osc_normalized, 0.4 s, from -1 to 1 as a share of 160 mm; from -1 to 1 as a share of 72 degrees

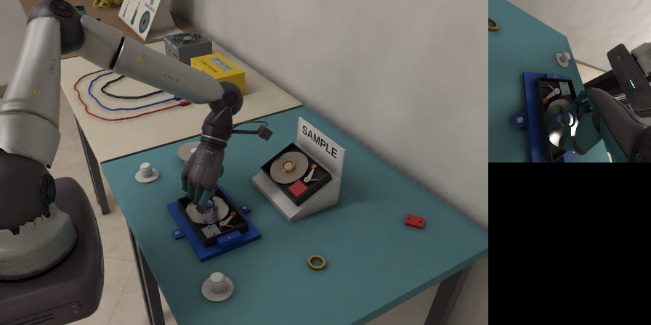R 384 158 35, -12 9 -99, -61 -79 0, 16, tips 17 25 107, 17 67 108, 6 44 68, -10 41 60, -22 40 54. Base. Camera 187 -552 668, 31 76 -58, 92 -38 -1

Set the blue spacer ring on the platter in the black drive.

[-0.008, 0.005, -0.027, 0.000, 0.000, 0.000, 0.72, 0.000, 0.000, 0.000, 0.000, 0.000, 0.000, 0.000, 0.000, 0.000, 0.000, 0.000, 0.000, 0.000, 0.000, 0.000, 0.000, 0.000, 0.000]
